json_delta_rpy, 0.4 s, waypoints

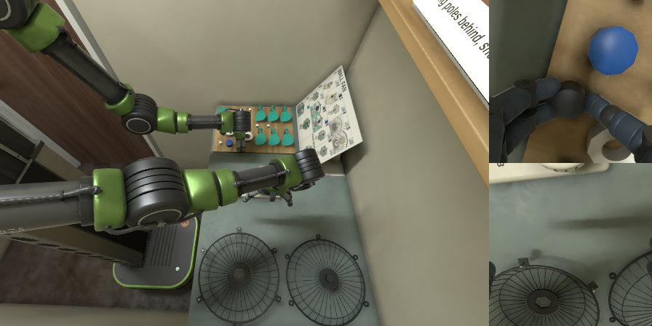R 617 26 188, 0 0 -100, 100 0 0, 126, tips 0 -75 146, 12 74 147, -12 74 147. L 507 360 27, 1 -6 -100, -22 97 -6, 19, tips 0 19 145, 12 -17 146, -12 -17 146. Base. Camera 545 -241 877, -1 51 -86, 100 3 0

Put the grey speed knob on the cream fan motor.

{"right": {"position": {"x": -0.2, "y": -0.1, "z": 0.1}}, "left": {"position": {"x": -2.2, "y": -29.0, "z": 29.1}, "rotation": {"roll": 0.1, "pitch": -0.2, "yaw": -1.5}, "grip": 0.03, "thumb": {"thumb_x": 0.0, "thumb_y": -11.5, "thumb_z": -4.1}, "index": {"index_x": 0.0, "index_y": 8.9, "index_z": -3.0}, "middle": {"middle_x": 0.0, "middle_y": 9.3, "middle_z": -3.3}}, "base": {"forward": 0.0, "left": -0.1, "turn_left": 0.0}}
